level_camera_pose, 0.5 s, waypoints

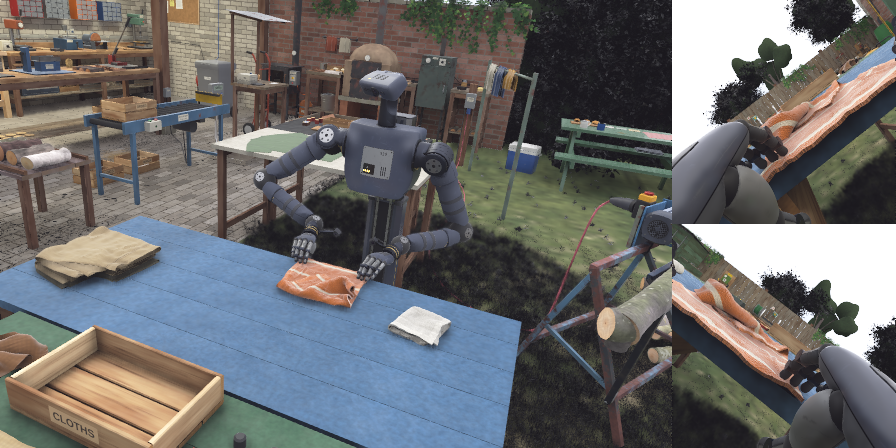R -44 834 1632, -11 74 -67, -12 -68 -73, 67, tips 15 7 125, 22 88 125, 4 88 125, -12 88 122, -28 89 109. L 173 834 1540, -40 74 -54, 44 67 59, 66, tips 15 -7 125, 20 -88 125, 4 -88 125, -12 -87 122, -28 -89 109. Base. Camera 1621, 3 38 93, 100 -9 0
R489709658489574433488432427067t500500500i500500500m500500500r500500500l500500500 L543709635460574446544567559066t500500500i500500500m500500500r500500500l500500500 B500500500

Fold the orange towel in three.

R491709661489574434488433427051i500495500m500496500 L544709638460574446544567559062i500504500m500503500r499500500
